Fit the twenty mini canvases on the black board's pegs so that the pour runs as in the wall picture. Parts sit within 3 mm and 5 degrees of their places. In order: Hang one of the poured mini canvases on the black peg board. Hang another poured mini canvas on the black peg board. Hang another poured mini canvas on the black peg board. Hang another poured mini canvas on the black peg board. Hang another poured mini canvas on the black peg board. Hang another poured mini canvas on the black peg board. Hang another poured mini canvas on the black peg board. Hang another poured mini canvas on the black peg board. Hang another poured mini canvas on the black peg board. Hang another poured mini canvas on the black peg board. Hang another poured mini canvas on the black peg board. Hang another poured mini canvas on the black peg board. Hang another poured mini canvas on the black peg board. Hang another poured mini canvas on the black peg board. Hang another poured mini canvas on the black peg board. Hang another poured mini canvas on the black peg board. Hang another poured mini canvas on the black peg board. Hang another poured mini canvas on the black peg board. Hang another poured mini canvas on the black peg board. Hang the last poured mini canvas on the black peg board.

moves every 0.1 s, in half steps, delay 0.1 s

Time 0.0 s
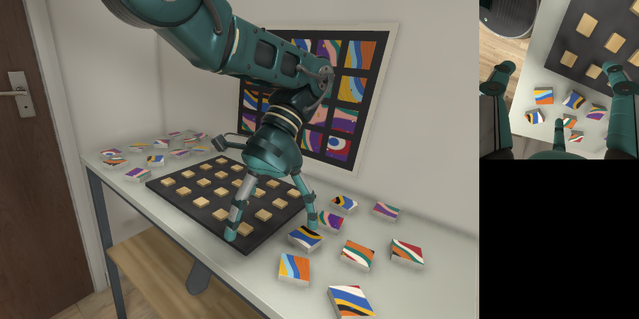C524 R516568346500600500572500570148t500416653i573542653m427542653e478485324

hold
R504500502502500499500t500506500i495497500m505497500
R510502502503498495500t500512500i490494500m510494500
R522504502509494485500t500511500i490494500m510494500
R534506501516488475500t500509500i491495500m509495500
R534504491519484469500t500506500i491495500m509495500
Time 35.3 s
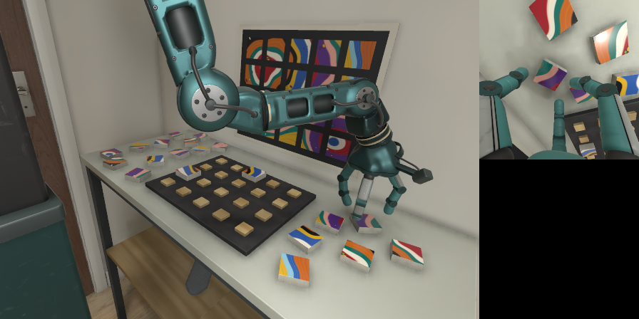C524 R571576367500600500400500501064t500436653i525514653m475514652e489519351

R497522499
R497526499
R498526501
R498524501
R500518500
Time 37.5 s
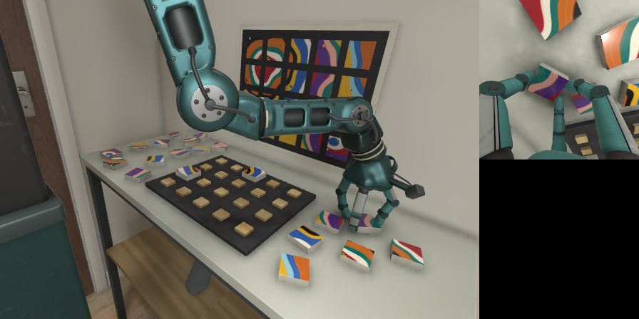C524 R570584367500600500400500501043t500447652i516509652m484509652e488519351

R500474500
R494462502500502500500
R483454507500506500500
R454452522500516500500
R426456536498528501500
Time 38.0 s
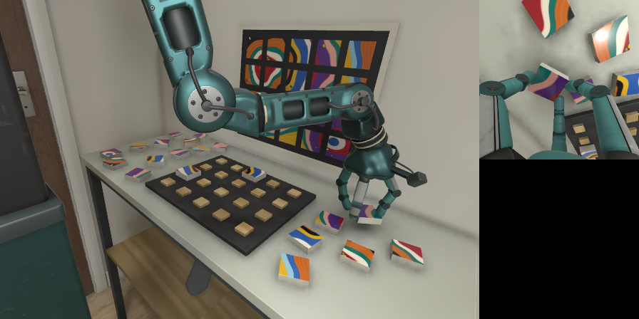C524 R568576367500600500400500503043t500447652i516509652m484509652e487519351

R401472546498536501500
R391488550500538500500
R388498552501540502500
R388500552499540503500
R388502552499540503500
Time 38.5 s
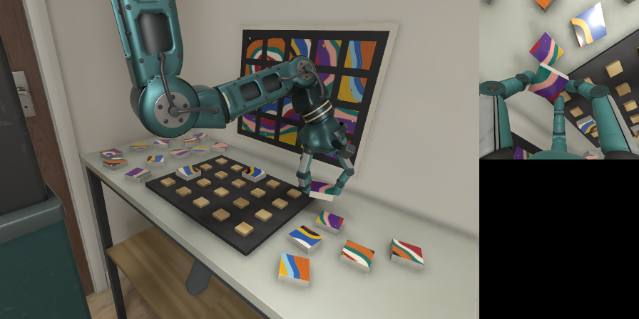C524 R543570379501600500406501534043t500447652i516509652m484509652e471522350

R390504551501540502500
R401510546501536502500
R415516539499530503500
R445522526499520503500
R475520512499510503500
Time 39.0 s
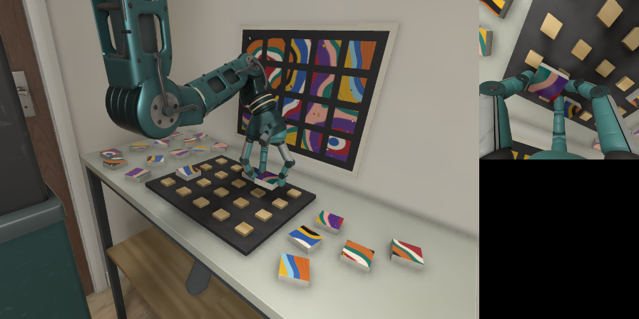C524 R516571391501600500422501563043t500447652i516509652m484509652e466522348

R493514505
hold
hold
hold
R498508501
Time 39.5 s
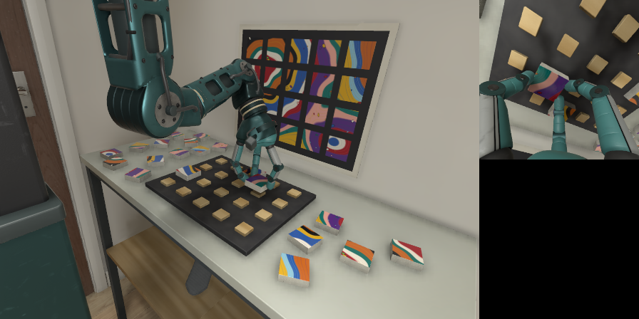C524 R513574393500600500425500566043t500447652i516509652m484509652e466522348

R501518502
R501524502
R500522500
R500518500
R500512500
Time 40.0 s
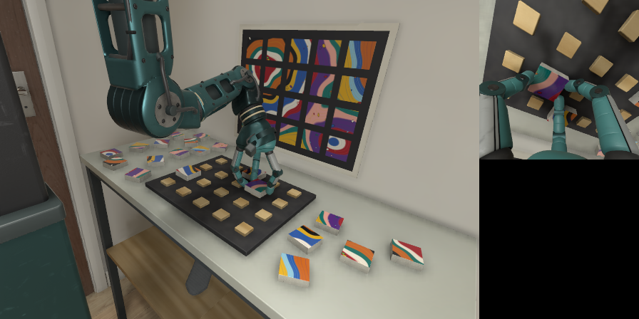C524 R513578393499600500425500566043t500447652i516509652m484509652e466522349

R500506500
hold
hold
Rt500489500i507504500m493504500
Rt500484499i506503499m494503499
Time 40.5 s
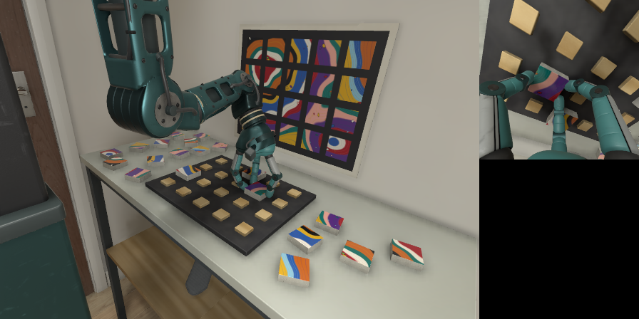C524 R513580393499600500425500566044t500447652i516509652m484509652e466522349

Rt500480498
Rt500491499i505503500m495503500
Rt500502501i503502501m497502501
Rt500508502i502501501m499501501
Rt500508502i500500501
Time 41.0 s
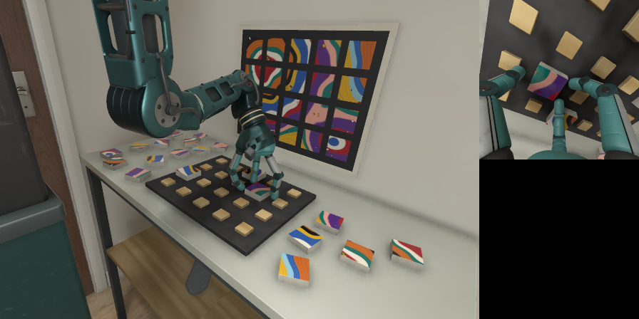C524 R513580393500600500425500566065t500432652i524514652m476514652e466522349

Rt500504501
Rt500500499
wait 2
R500496500t500499500
R500482500e499482498
R500468500e499466498
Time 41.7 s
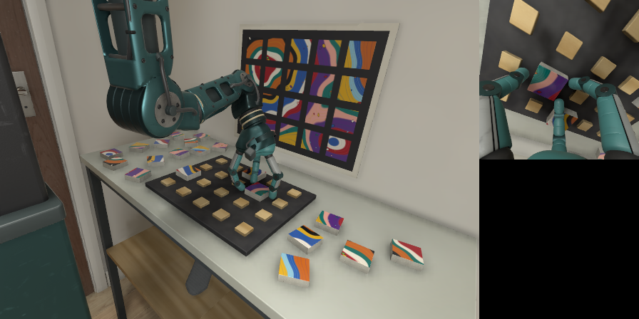C524 R513580393500600500425500566061t500437652i523514652m477514652e466522348

R500464500e499460498
R499472498e499470498
R500486500e499484498
hold
hold
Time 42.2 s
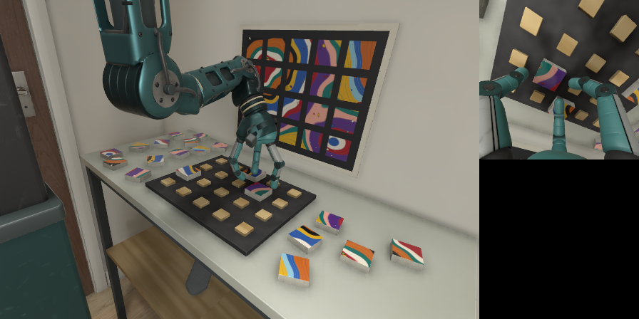C524 R513573393500600500425500566062t500436652i523514652m477514652e466515348

hold
hold
R496492505500498500500
R490486517500492500500
R475486541500478500500
R459488567500466500500
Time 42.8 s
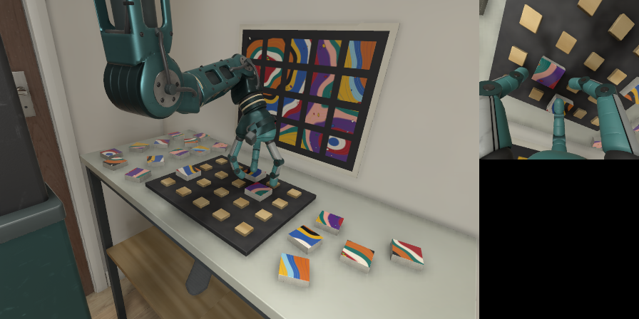C524 R512571395500600500423500564062t500436652i523514652m477514652e466515349

R446494588500456500500
R440498597500450500500
R437500603500446500500
R436500604501446502500
R436500604503448501500
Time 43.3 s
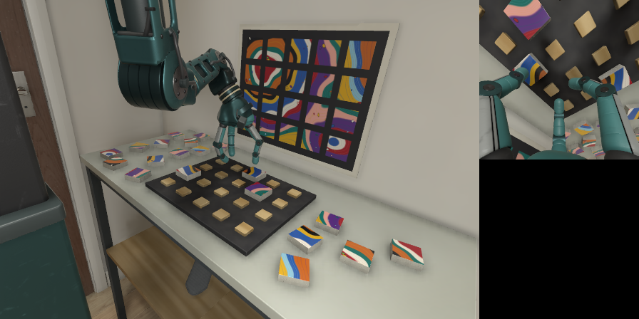C524 R499570418501600499404501529062t500436652i523514652m477514652e467514359

R436500604503448501500
R436500604501446502500
R438504601501448502500
R446514588501454502500
R458526570501464502500
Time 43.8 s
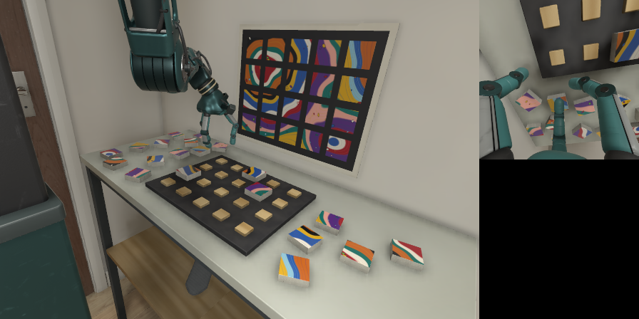C524 R481570445501600499402500480062t500436652i523514652m477514652e464509376

R475528541503478501500
R490522517502492499500
hold
R500502500
R502502499501500502500
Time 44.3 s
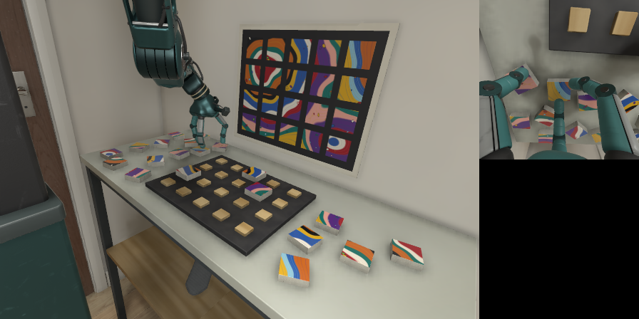C524 R475576456501600499407501462062t500436652i523514652m477514652e462506385

hold
hold
Rt500515500i502501500m490506500
Rt500524501m484509503
Rt500523501m483510503
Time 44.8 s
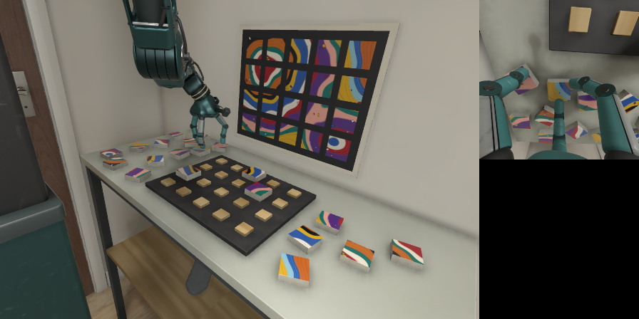C524 R475576456500600500407500462061t500439652i524514652m475514652e462506384

Rt500520500m483510501
Rt500513499m486508499
Rm487507498
Rm490506498
hold
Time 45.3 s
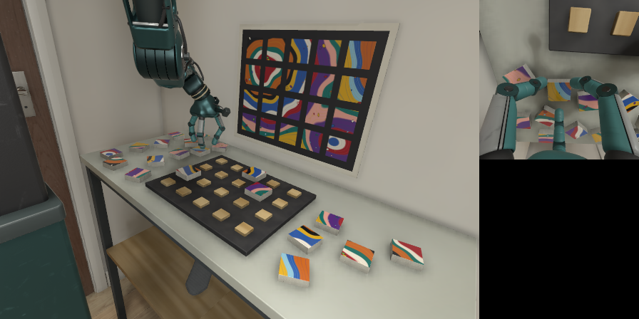C524 R475576456500600500407500462061t500469653i525515652m451528654e462506384

Rt500501500
hold
hold
R500510500
R500520500
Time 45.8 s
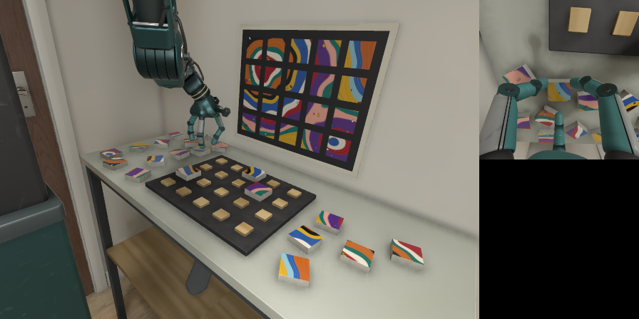C524 R475576456500600500407500462064t500471652i525515652m445532652e462506384

R500524500
R500526500
R500524500
R500518500
R500508500
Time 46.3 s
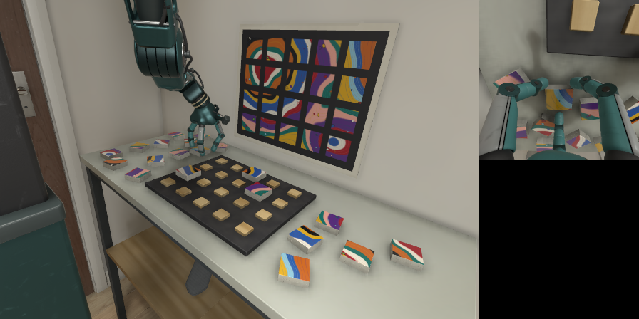C524 R475583456500600500407500462064t500471652i525515652m445532652e462505386

hold
R500500500
hold
Rt500509500i493496500m508495500
Rm513492500
Rt500508500i493496500m513492500
Rm511493500
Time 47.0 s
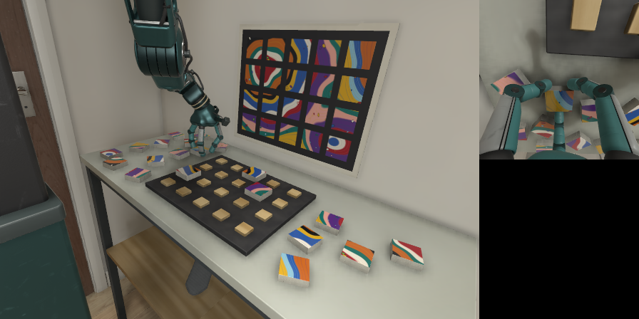C524 R475583456500600500407500462049t500478653i520512653m453527652e462505387

Rt500503500i496498500m512493500
Rt500504499i494497499m512493499
Rt500505499i493496498
Rt500506498i491495497
Rt500507497i490494496
Ri491495495
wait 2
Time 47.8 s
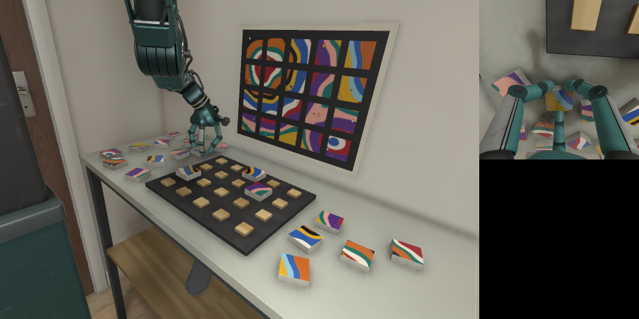C524 R475583456500600500407500462043t500482652i516509653m454526653e462505387

hold
R501488502
R500476500
R504464495500508500500
R507456488500518500500
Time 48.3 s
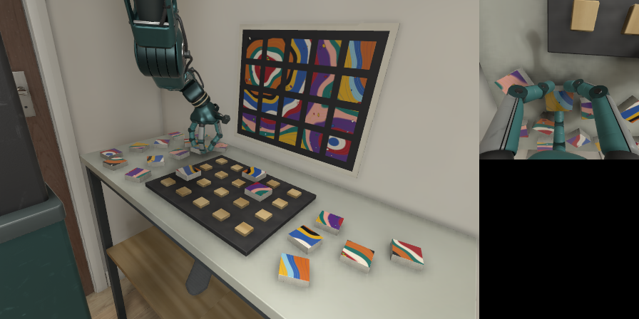C524 R475581456500600500407500463042t500483652i515509652m454527653e462505386

R517456479500540500500
R526462468500562500500
R533474460500576500500
R536484456500582500500
R536492456500582500500
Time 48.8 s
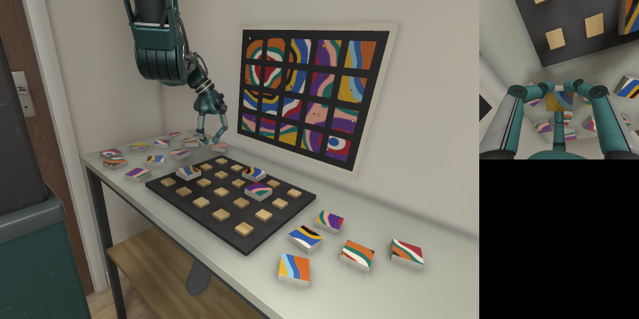C524 R480571449500600501400500505042t500483652i515509652m454527653e464506384

R536496456501582502500
R540500463511580502500
R545504470520578501500
R549506476530574501500
R550504481536572502500
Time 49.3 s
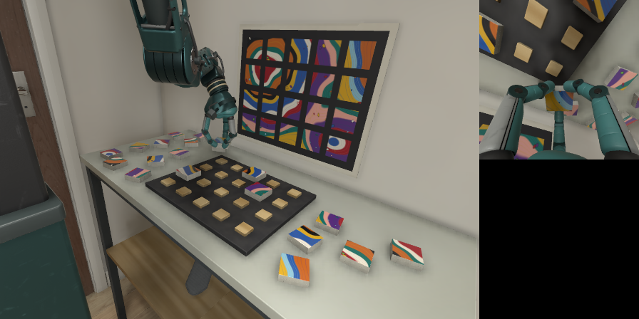C524 R491570439501600509430494571042t500483652i515509652m454527653e469507381

R547502480535574505500
R543500478532576507500
R541500475528576510500
R540500473528576512500
R537500470525576515500
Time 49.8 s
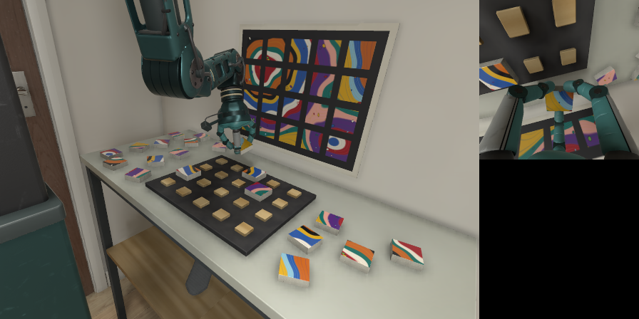C524 R503570434512593535491466594042t500483652i515509652m454527653e473512368

R535498466518578516500
R533498463515578519500
R530500463512578521500
R531500460511578524500
R530500455507578524500
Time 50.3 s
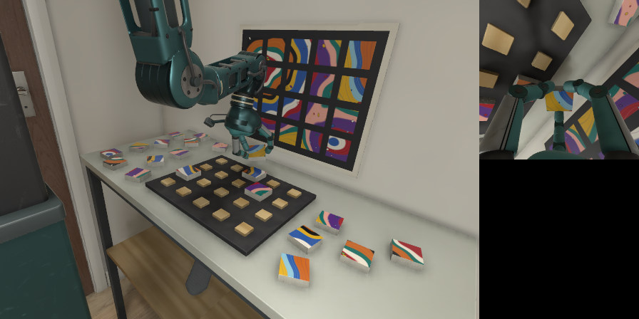C524 R513570425525590537559456567042t500483652i515509652m454527653e473513360

R528498452504578527500
R527498450501576526500
R528498445499576527500
R528500442498576528500
R527500440493576529500
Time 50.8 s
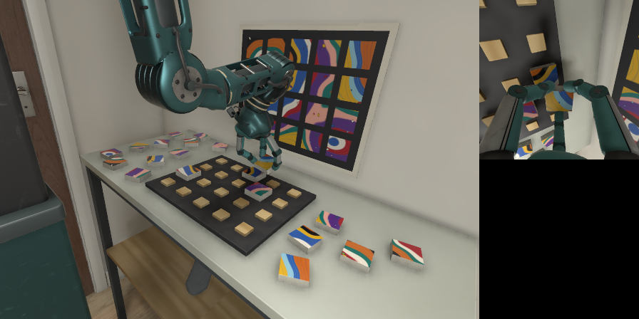C524 R520570411524595522596474507042t500483652i515509652m454527653e475514355

R526498439491576530500
R524498435489576530500
R523500434488576528500
R527502440492578520500
R530506448495578511500
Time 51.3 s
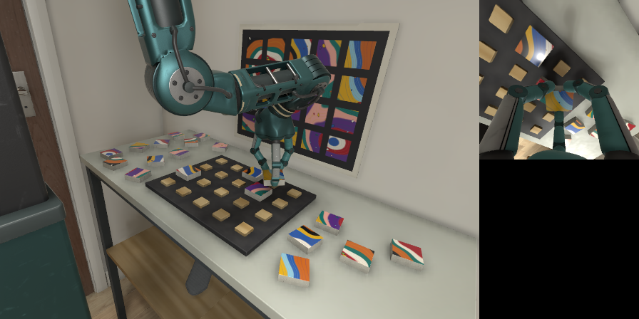C524 R526570394506600503582497442042t500483652i515509652m454527653e478514352

R528510456496572505500
R525514466498562501500
R519514478500542500500
R509514489499522498500
hold
